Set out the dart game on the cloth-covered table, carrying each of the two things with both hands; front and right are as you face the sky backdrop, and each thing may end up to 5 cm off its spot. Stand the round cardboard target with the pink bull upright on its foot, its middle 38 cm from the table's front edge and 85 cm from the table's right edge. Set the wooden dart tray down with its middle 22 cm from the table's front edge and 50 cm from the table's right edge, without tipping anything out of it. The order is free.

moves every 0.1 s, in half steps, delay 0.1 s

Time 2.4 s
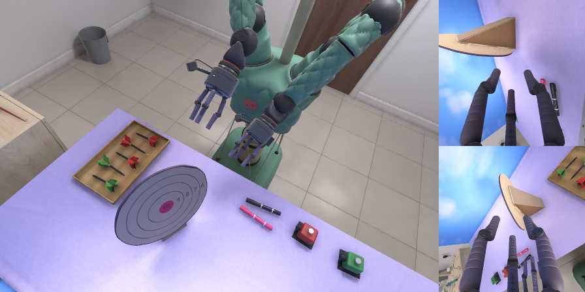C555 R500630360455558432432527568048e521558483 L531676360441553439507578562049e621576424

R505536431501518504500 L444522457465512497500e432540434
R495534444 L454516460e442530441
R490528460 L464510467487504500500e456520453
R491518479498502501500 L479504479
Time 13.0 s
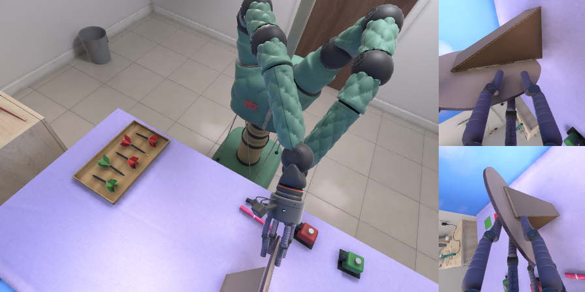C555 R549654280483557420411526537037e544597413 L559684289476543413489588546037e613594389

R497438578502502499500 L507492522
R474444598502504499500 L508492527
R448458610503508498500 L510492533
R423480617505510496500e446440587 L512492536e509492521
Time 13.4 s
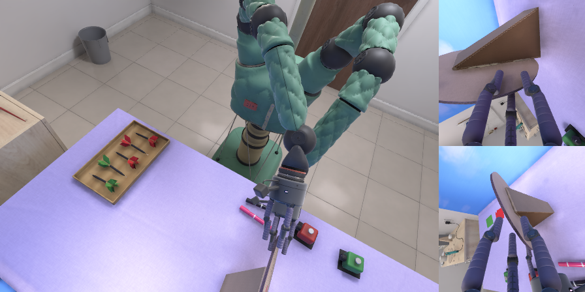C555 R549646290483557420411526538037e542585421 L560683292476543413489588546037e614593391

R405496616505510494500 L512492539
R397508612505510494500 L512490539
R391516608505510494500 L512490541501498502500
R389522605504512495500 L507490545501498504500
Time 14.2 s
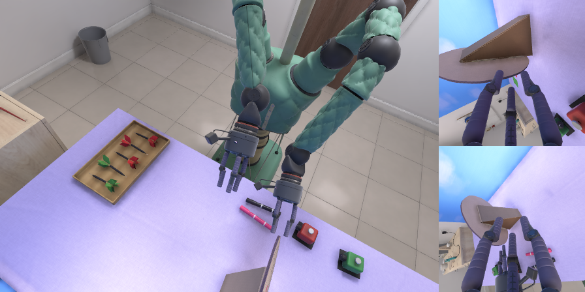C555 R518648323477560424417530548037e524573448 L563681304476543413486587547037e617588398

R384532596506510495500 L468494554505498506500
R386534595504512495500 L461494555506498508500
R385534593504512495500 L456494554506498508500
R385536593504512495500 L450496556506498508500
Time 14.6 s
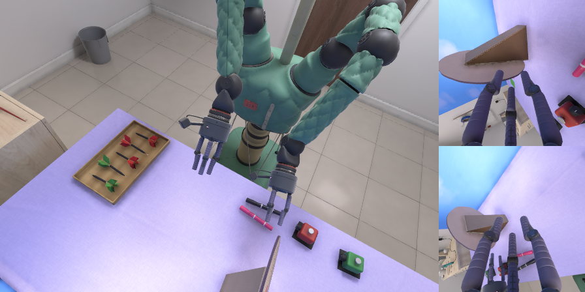C555 R500653338475563426421531553037e517572459 L559681312475545414482585549037e616585401

R385536590504510495500 L445496557507498510500
R385538590504510495500 L439496559507498510500
R385538590504510495500 L435496560506498511500
R385538590504512495500 L428496560507496512500
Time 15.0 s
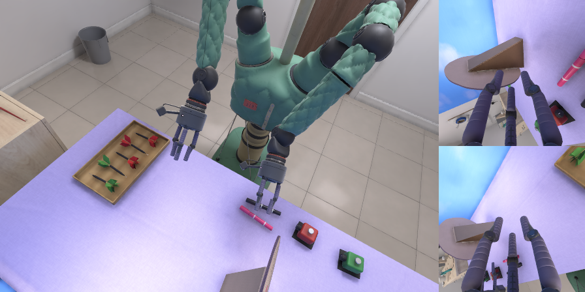C555 R482659352473565429425532558037e511573468 L550681321474547416478582553037e612584403

R387542589505512496500 L422498562507496512500
R386542587505512496500 L416498564510496513500
R386542585505510496500 L408500568510498513500
R386544585504510495500 L401500571511496514500
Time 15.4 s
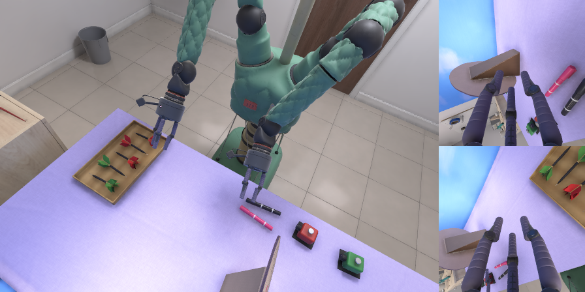C555 R464666365471567432429533563037e506575475 L538681330473548417471578555037e605584406

R386546585504510495500 L393502574512496516500
R386546582504510495500 L385502577511496517500
R391546578504510495500 L380502579512496519500
R399546572505510496500 L377504579512496519500
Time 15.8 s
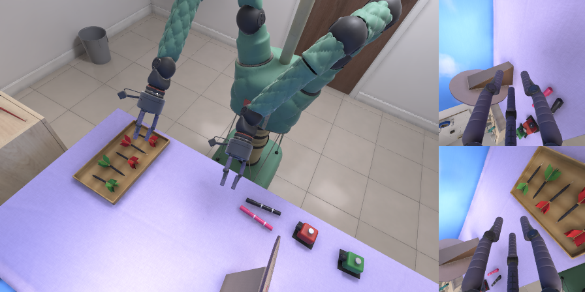C555 R446673378469569435434534567037e499577478 L522681341471551419464572559037e594584409

R405546567503510498500 L374506579513496517500
R412544560503510498500 L373508577513496517500
R418542555503508498500 L371508576513496517500
R425540547503508498500 L372512573513496520500
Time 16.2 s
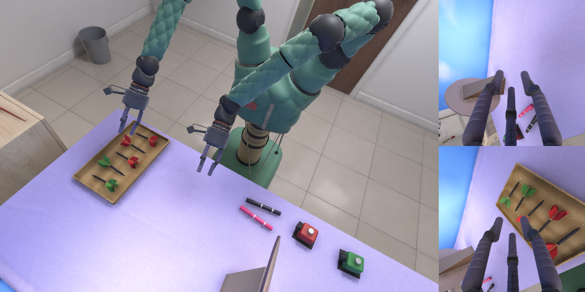C555 R430681389468571437438534571037e491580479 L502683353468553422456564562037e581587414

R430542543503508498500 L371514571513496520500
R438540537 L371518568513496520500
R441540532500506497500 L370522567513496517500
R449540526 L370528564513496517500
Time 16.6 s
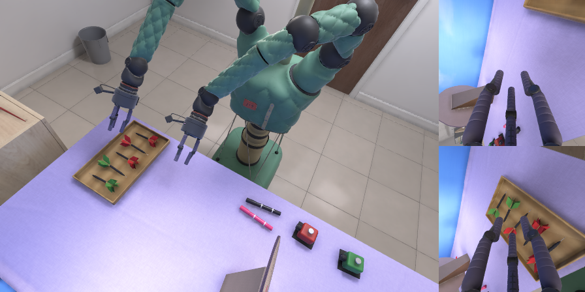C555 R418688396467573440441534573037e484585479 L481685364465555425448555565037e568593420

R455542520502504499500 L373536557512496519500
R466538511 L384544546511498517500
R474534505 L401550532509498516500
R484526499 L427552516
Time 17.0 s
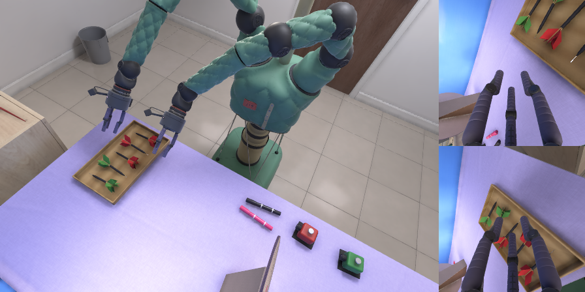C555 R411694399466573441443534575037e478590478 L463690373462557427442547567037e554603425

R492520499 L452548504
L475534497
R500504500
hold
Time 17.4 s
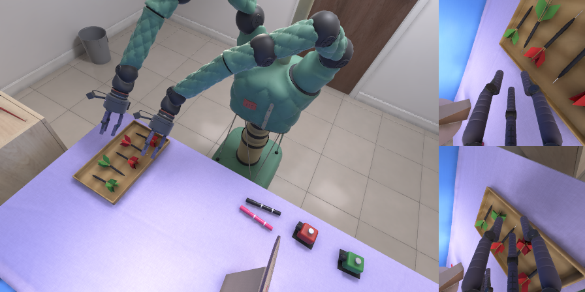C555 R408700399466573441443534575037e477594477 L451699376460557429439541568037e547614427

hold
hold
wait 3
R506496498 L506496498
hold
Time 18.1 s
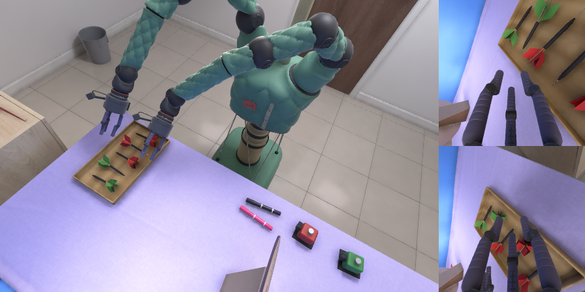C555 R408700399466573441443534575037e476594477 L450700375459557429439541568037e547615427

R506496498 L506496498
hold
hold
R502506496500500500492 L502508496500500500492
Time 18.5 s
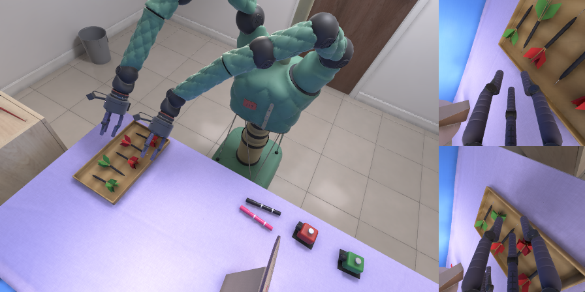C555 R408700399466573441443534575037e477594477 L450700375459557429439541568037e547615427

R500520490 L500522490
R497538482 L497540482
R495552476 L491550479
R492554476 L490554477
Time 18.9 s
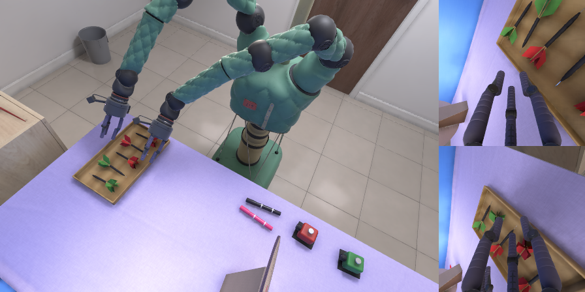C555 R407704397466573441443534575035e476597475 L450704373460557429439541568029e546618426

R491550479 L491550479
R493538485 L495540484
R496526488 L496528488
R498514494 L500516493
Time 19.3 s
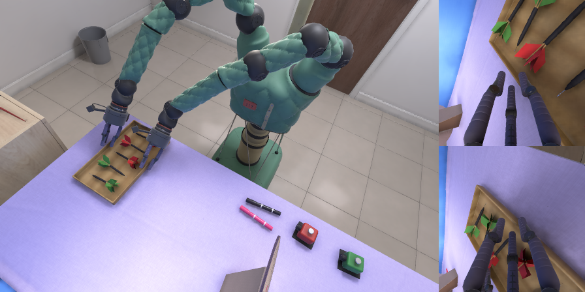C555 R406712393466573441443534575029e474605472 L448712370460557429439541568029e544627425

R500506497
hold
hold
hold
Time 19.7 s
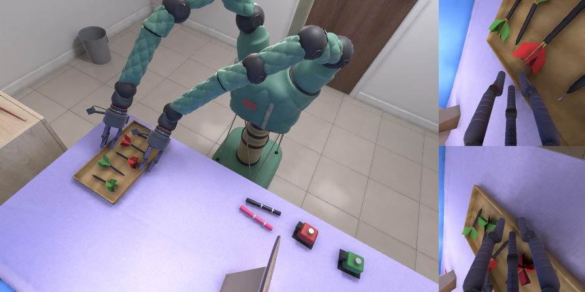C555 R405714393466573441443534575029e473608471 L448714369459557429439541568029e544629425

R504496502500498500471 L503496500500500500471
hold
hold
hold
hold
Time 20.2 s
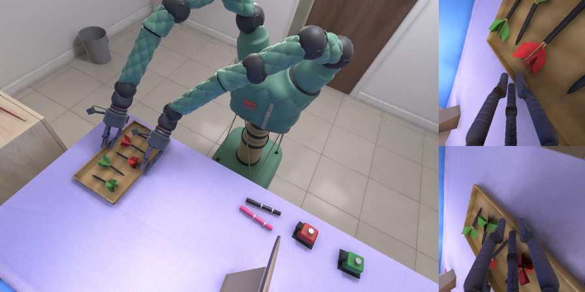C555 R405714393467573441443534575018e473608471 L448714369459557429439541568009e544629425

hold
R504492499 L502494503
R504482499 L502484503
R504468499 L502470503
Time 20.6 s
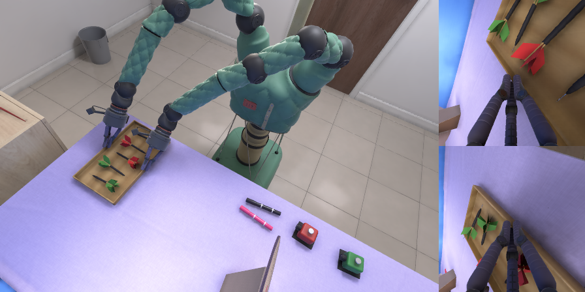C555 R405714393467574441443534575007e473608471 L448714369460557429439541568007e544629425

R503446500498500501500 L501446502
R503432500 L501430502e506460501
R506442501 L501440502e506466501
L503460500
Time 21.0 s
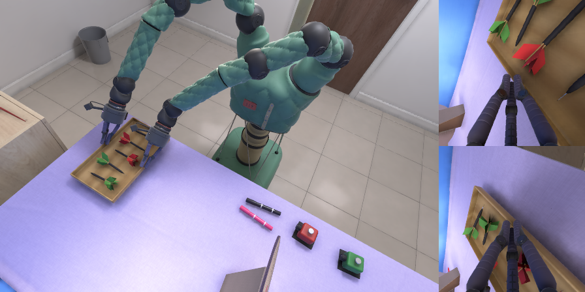C555 R405706393466573441443534574008e473602472 L448707369459557429439541568008e545625425

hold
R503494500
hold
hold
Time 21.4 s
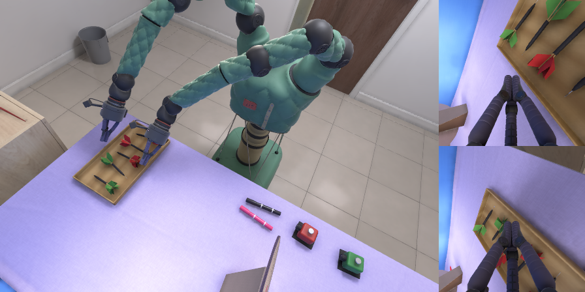C555 R405704393466573441443534574002e473599472 L448704369459557429439541568002e545622425

R503494500500500500526 L503494500500500500526
L503496500
hold
hold
hold
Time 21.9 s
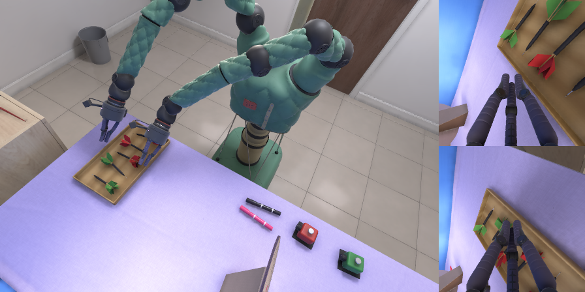C555 R405704392467573441443534574015e473599472 L448704369460558429439541568020e545621425

R502496503
R502498503 L504498502
R503510500 L504510502
R504524499 L506524501500498500500
R506540498 L504538499
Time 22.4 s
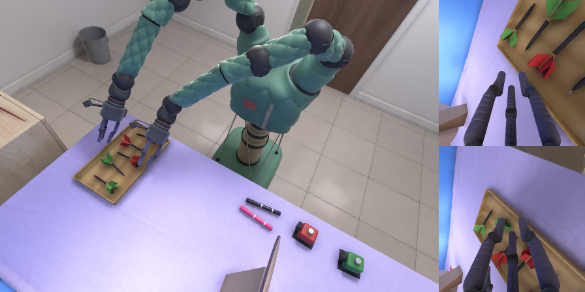C555 R405704393466573441443534574028e473599472 L448705369460558429439541568028e545622425

R504546499 L504544499
R504540499 L504540499
R503532500 L506532501
L503516500
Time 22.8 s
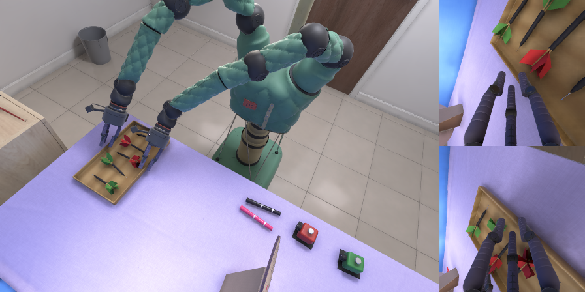C555 R406710392467573441443534574028e473605471 L448711369460558429439541567028e544628425

L504508502
hold
R504498502
hold
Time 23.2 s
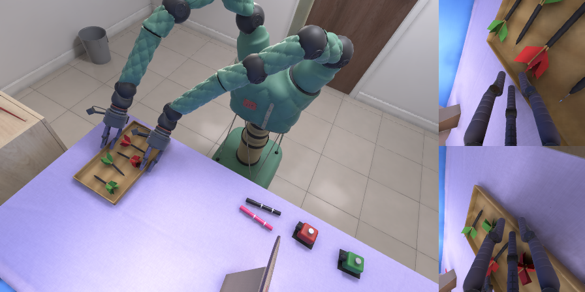C555 R405714392467573441443534574028e473608471 L448714369460558429439541567028e544630425

hold
R503496500500498500472 L503496500501500502472
hold
hold
hold
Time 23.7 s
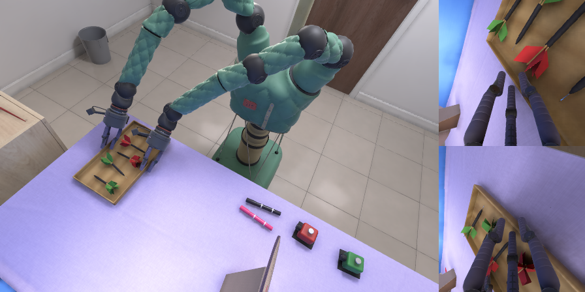C555 R406714392467573440442534574027e473608471 L448714369460558429439541568028e544630425

hold
hold
hold
L501494502498500501500
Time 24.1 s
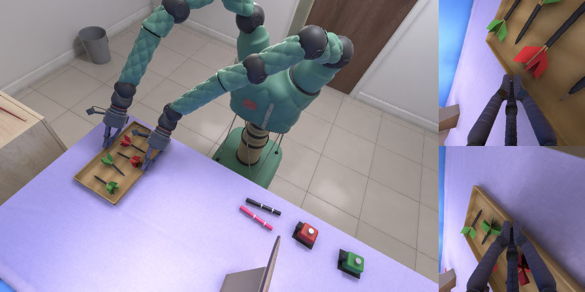C555 R405714392467573440442534574007e473608471 L448714369460558429438541568007e544630425

R506492501 L501492502
R506484501 L501484502
R506470501 L501470502
R506448501500500500500 L501446502
R504432499 L501430502
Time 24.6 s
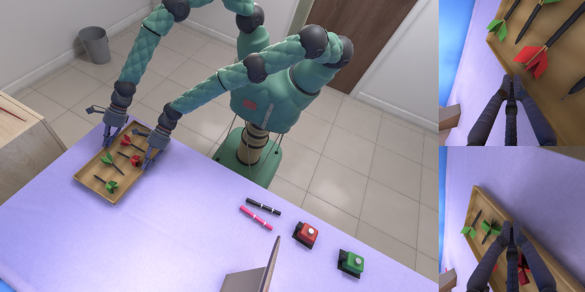C555 R405712392467573440442534574007e473607471 L448712369460557429438541567007e545629425

R506440501 L501438502
hold
R506482501
hold
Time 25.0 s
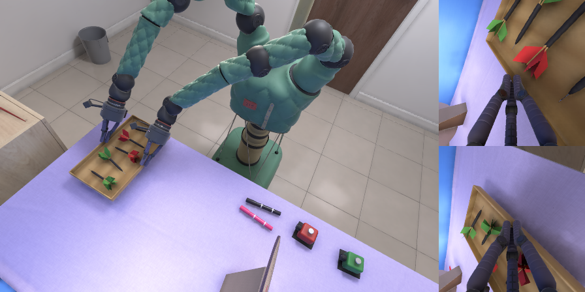C555 R405704392467573441442534574007e473599472 L448705369460557429438541567007e545622425

hold
hold
R517494492 L514492495
R528492484 L526490485
R547490472 L543488474
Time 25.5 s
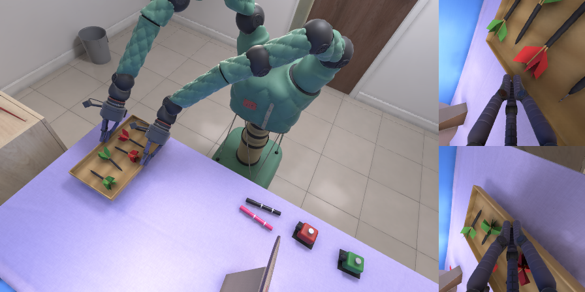C555 R406704392467573441442534574007e473598472 L448704369460557428438541567007e546621425

R562488463 L558486463
R578488450 L574486451
R592488442 L589486442
R606488434 L602488432
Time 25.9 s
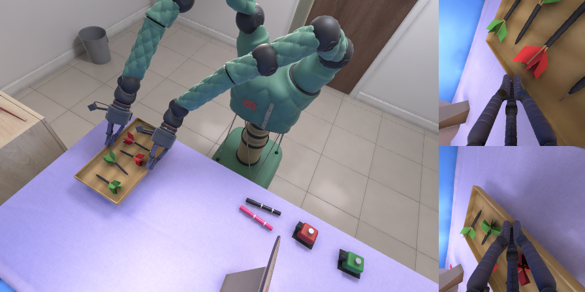C555 R413703387467573441442534574007e478598470 L456703364460557428438541567007e551617421

R612490429500500500500 L609490429500502500500
R618492427 L614492425
R620494426 L616494424
R621498425 L617496423
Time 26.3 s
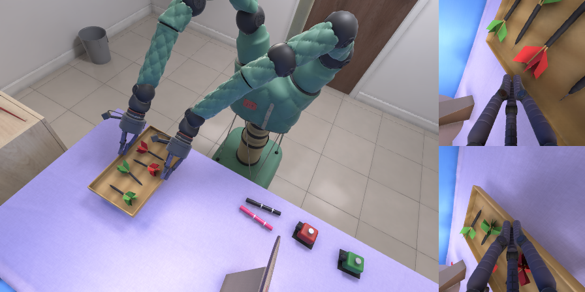C555 R429702376466573441443534575007e488598466 L472702353459557429439541568007e562611413

R620500423 L617500423e581492461
R619508425497500500500 L617506426
R615514427 L614514428
R604526435 L601526435
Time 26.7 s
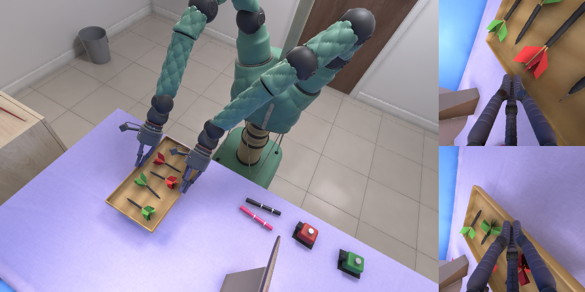C555 R447702364466573441443533575007e498601461 L489703340459557429439541568007e575608407

R589534445500500500500e537538459 L584536446
R564544461e521540461 L561546461
R542546476e511540469 L539546475
R524542489e503534478 L523542490
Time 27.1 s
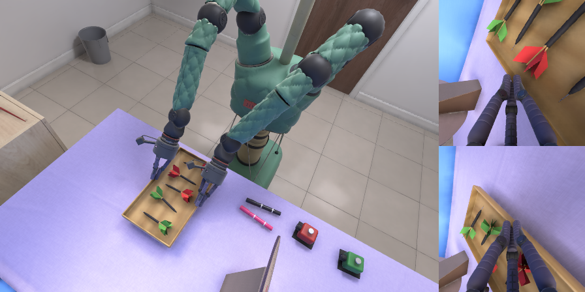C555 R461707355466573441443534575007e505607455 L503708331459557429439541568007e583611403

R514530495e499528483 L512530496
Re496514488
hold
R503500500 L501500502
